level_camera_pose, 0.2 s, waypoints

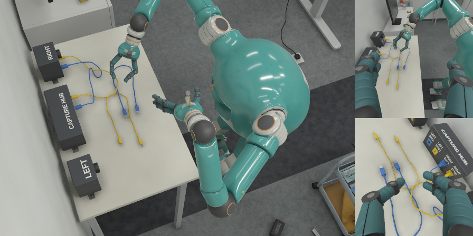R -187 1485 998, -33 69 -64, -94 -33 12, 34, tips 0 -26 145, 12 25 147, -12 25 147. L 38 1238 761, -33 47 82, 94 7 33, 126, tips 0 75 145, 12 -74 147, -12 -74 147. Base. Camera 1621, 3 88 48, 100 -3 0
R453871500467569436406467512034t500500500i500500500m500500500 L510810440467547582594507533126t500500500i500500500m500500500 B500500500

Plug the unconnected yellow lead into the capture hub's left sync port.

R456881467508570429410474464035 L509810440 B499500500
